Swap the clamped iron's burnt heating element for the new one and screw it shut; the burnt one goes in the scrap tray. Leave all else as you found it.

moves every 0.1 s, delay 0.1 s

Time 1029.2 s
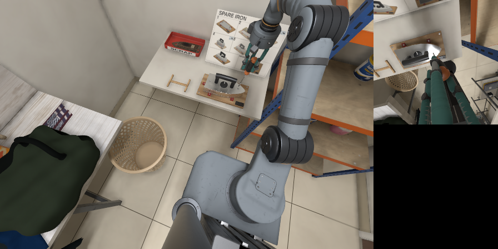C566 R577646394501600501597499523038e573561336

R497499501499440500500
R497498501500440500500
R497498501500441501500
R497498500500441501500
R497498500500440500500
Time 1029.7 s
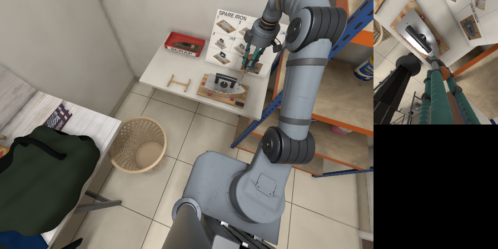C566 R576646395500600500511500599038e573562337

R498498500500453500500
R499499500500477500500
hold
hold
hold
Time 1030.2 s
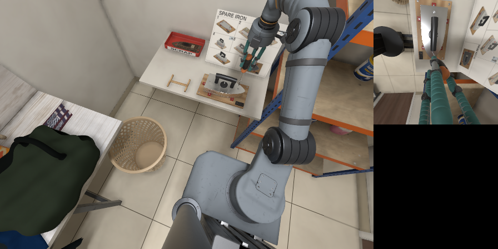C566 R575645394500600500458500591038e572562336

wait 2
R502508498
R504516496e507506499
R503515497e505505500
R501509499500500500500e501503501
R499506501
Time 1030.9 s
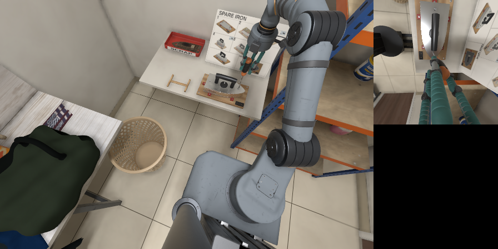C566 R576651393500600500458500591038e574564336

R499506501500504500500
R501504500500525500500
R503503500500547500500
R503503500500558500500
R503503500499560500500
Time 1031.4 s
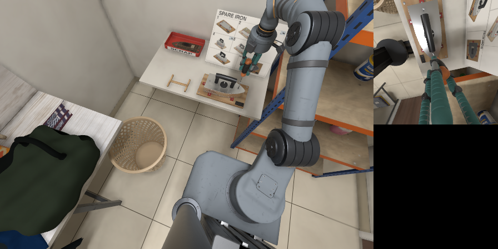C566 R577652394500600501504499600038e574563337

R503503499499560500500
R502503498499561500500
R502503497499561500500
R501503497499561500500
R500503497499561500500
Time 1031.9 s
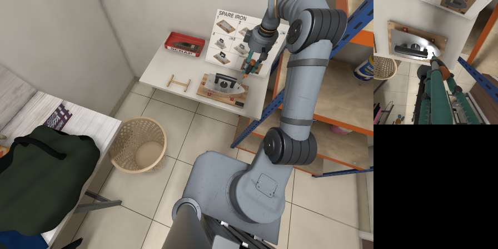C566 R578652394501600501587499550038e574562337

R500503496499560500500e502500498
R499503496500560501500
R499503496500561501500
R498503497500561501500
R497503498499560501500
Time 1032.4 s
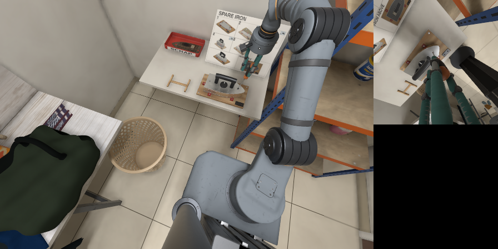C566 R578652392501600501576500435038e574561336

R496503498499560500500
R496503499500561501500
R496503499500561501500
R496503500500560501500
R496503501500560500500
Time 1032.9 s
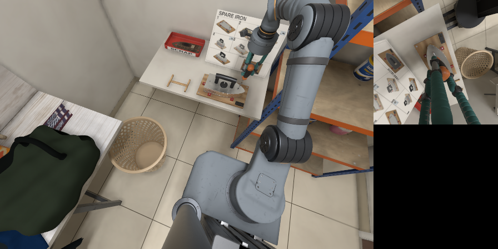C566 R577652391501600500485501401038e572559336

R496503502500561500500
R497503502501561501500
R498502502501556501500
R499496502500535501500
R499491502500509500500
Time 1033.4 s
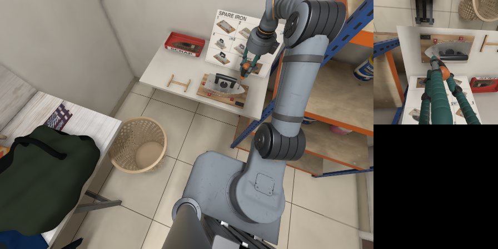C566 R576652392500600500403500475038e569559337

R500490500500478500500
R501494498500453500500
R502498498500442500500
R502499499500441500500
R502498499499441501500e507504498
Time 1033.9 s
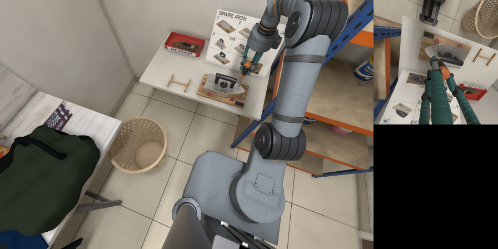C566 R576649392501600500430501429038e570558336

R502498500499440501500
R503498501500440501500
R503498502500440501500
R502498502500440500500
R501499502500440500500
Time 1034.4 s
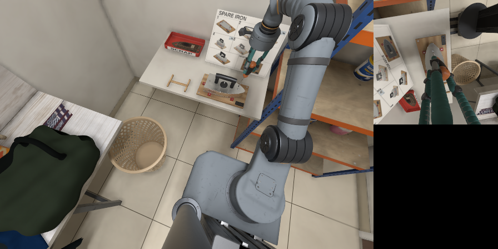C566 R577648392500600500533500406038e573559335

R501498502500440500500
R500498503500440501500
R499498504499440501500
R499499503499440500500
R499498503500440500500
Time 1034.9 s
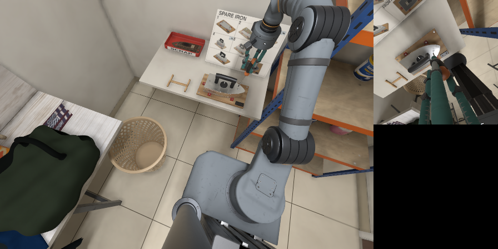C566 R577647393500600500600500500038e573561336

R498498503500440500500
R498498502500440500500
R497498502500440500500
R497498501500440501500
R497498500499440500500
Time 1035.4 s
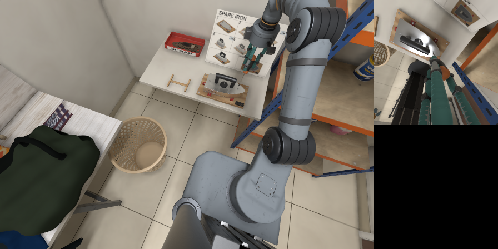C566 R576646395500600500543500590038e573562337

R497498500500440500500
R496498500500444500500
R498499499500465500500
hold
hold
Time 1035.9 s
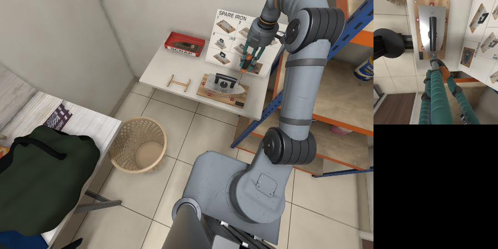C566 R575645394501600500458500591038e572562336

hold
hold
hold
R502509498
R504517497e507508500
R504516498e506507500
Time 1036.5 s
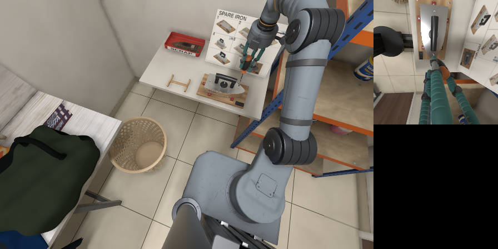C566 R576649394501600500459500591038e574563336

R502509500
R499506500
R498506500500504500500
R501504500500524500500
R503503501500547500500
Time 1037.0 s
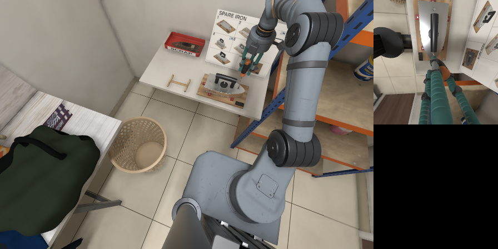C566 R576652394501600500465500594038e574564337

R504503500500558500500
R503503500499560500500
R503503499499561500500
R503503498499561500500
R502503497500561500500
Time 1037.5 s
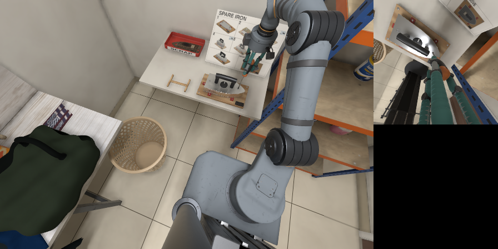C566 R578652394501600501573499568038e574564337

R501503496500561500500
R501503496499561501500
R500503497499560501500
R499503497499560501500e501500499
R498503496500561500500
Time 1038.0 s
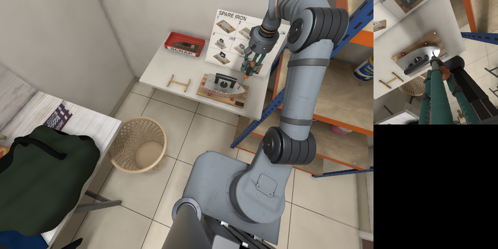C566 R578652393501600500597499474038e574562336

R497504496500561500500
R497504497500560501500
R497504499500561501500
R496504499500561501500
R496504500500560501500
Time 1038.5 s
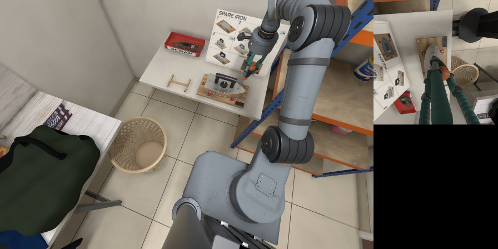C566 R577652391501600500507500400038e572560336

R496504501500560501500
R496504501500561501500e499501501
R496504502500561501500e500501501
R497504503501560501500e499501502
R497503503501556500500e497500502
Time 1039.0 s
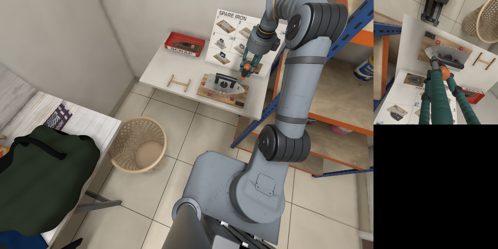C566 R576652392501600500419500441038e571560336

R498497503500536500500
R499491502500509500500
R501490500500478500500
R502494497500453500500
R502497497500442501500
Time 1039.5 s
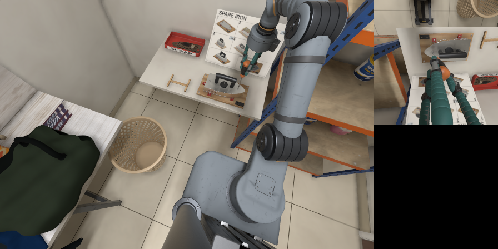C566 R575649392501600500410501456038e570559336

R502498499500440501500
R503499500500441501500
R502499500500441500500
R503498501500440500500
R502497502500439500500
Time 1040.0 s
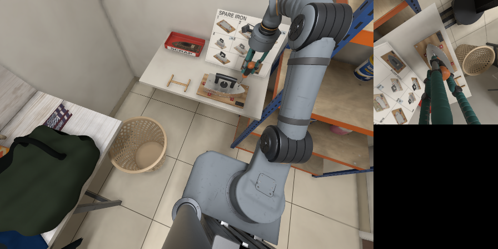C566 R576648391500600500500500400038e572559335

R503498502499440500500
R502499502499440500500
R501499503500440501500
R500498503500440501500
R500498503500440500500
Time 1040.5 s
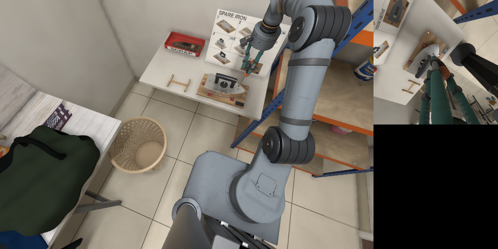C566 R578647393500600500590500457038e573560335

R499498504500440500500
R498498503499440500500
R498498503499440500500
R498498503500440500500
R497498502500440501500
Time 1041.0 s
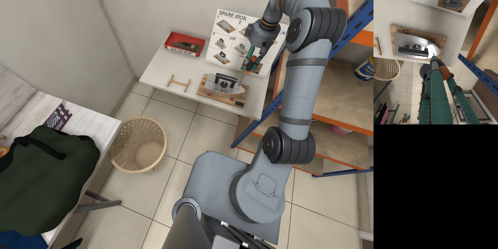C566 R577646394501600500570500571038e573562337

R497498501500440501500
R497498500500440500500
R496499500500441500500
R496498500500445500500
R498499500500465500500
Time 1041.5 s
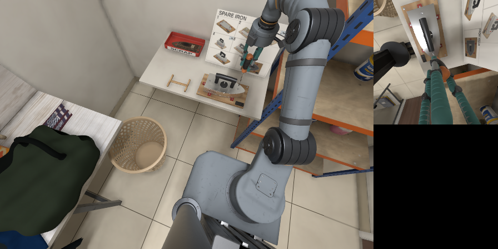C566 R575645395500600500469500595038e573562337

R500499499500487500500
R500500499
hold
hold
hold
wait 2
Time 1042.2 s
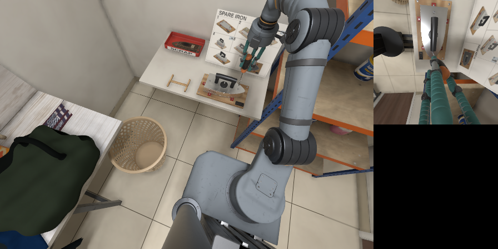C566 R575645395500600500458500591038e573562336

R503509499
R505517498e507507500
R504515498
R501508499
R499506499
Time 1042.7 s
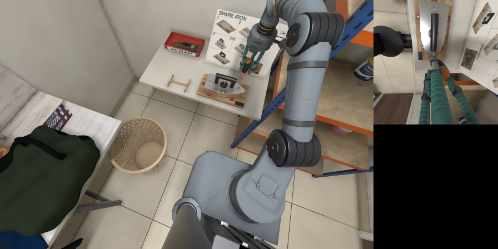C566 R576651394500600500459500591038e574564336

R499506500500504500500
R501504501500525500500
R503503501500547500500
R504503500500558500500
R504503500499560500500
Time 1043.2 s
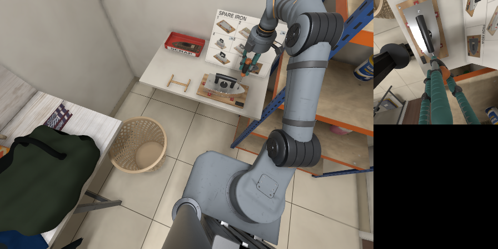C566 R576652395500600501504499600038e574565337

R503503499499560500500
R502503497499561500500
R502503496500561500500
R501503496499561500500
R500503497499560501500
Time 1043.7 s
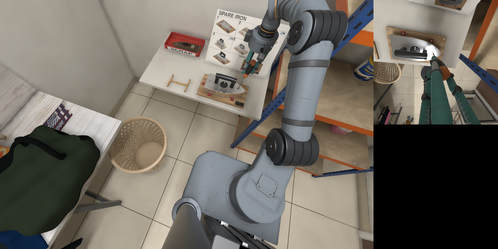C566 R578652394501600501596499529038e574563337

R499503496499560501500e502501499
R499503496500561501500
R498503496500561501500
R497503497499561501500
R496503498499560500500
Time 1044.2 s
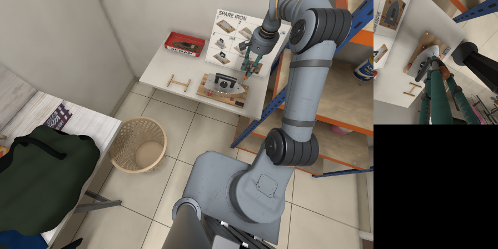C566 R578652392501600501576500435038e575562336

R495503498499560501500
R496503498500561501500
R496503499500561501500
R495504500500560501500
R495504502500560501500
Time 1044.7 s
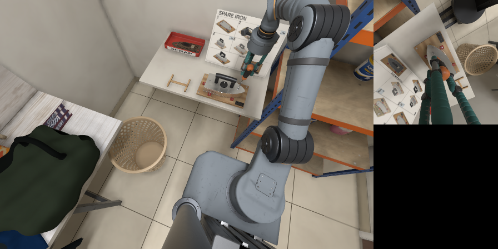C566 R577652391501600500463501407038e572560336

R495504502500561501500e499502502
R496503503501561501500e501502502
R498502504501556501500
R499497503501535501500
R499491502501509500500
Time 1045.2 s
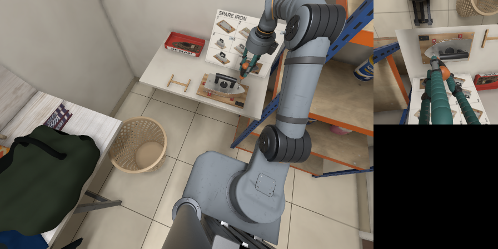C566 R575652392500600500403500477038e571560336

R500490500500478500500
R501494497500453500500
R502498498500443500500
R503498499500441500500
R503498499499440501500
